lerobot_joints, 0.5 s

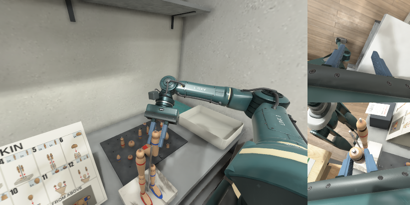R joints 95 77 -91 106 -42 93 -86, 338 -266 223, -35 62 -71, 87 49 -1, 27. L joints 126 5 99 126 -114 -61 -25, 182 511 170, 1 0 -100, 99 10 1, 66. Torso joints 364. Base. Head -40 26. Camera 100 -59 523, 69 -58 -44, -64 -77 0
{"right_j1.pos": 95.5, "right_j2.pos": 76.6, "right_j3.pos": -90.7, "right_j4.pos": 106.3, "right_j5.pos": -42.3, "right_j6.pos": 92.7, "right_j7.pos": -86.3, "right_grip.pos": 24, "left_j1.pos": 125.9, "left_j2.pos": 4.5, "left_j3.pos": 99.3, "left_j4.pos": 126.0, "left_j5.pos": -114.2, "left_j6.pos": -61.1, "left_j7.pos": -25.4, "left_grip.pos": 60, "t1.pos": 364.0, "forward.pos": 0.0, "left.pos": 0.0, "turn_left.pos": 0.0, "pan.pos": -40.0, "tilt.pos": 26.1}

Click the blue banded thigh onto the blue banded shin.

{"right_j1.pos": 94.1, "right_j2.pos": 76.8, "right_j3.pos": -90.5, "right_j4.pos": 112.8, "right_j5.pos": -43.2, "right_j6.pos": 87.5, "right_j7.pos": -82.7, "right_grip.pos": 0, "left_j1.pos": 125.9, "left_j2.pos": 4.5, "left_j3.pos": 99.3, "left_j4.pos": 126.0, "left_j5.pos": -114.2, "left_j6.pos": -61.1, "left_j7.pos": -25.4, "left_grip.pos": 60, "t1.pos": 364.0, "forward.pos": 0.0, "left.pos": 0.0, "turn_left.pos": 0.0, "pan.pos": -40.0, "tilt.pos": 26.1}
